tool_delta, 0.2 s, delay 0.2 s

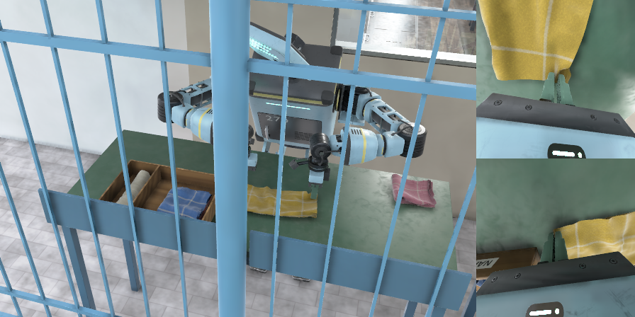R 13 1141 1469, 1 100 -1, 98 -1 -19, 2. L 275 1145 1404, -1 100 0, 19 0 98, 7. Base. Camera 1170, 0 58 82, 100 0 0

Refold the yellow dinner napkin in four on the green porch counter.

R500497502500500500498 L500501500500500500499 B500500500
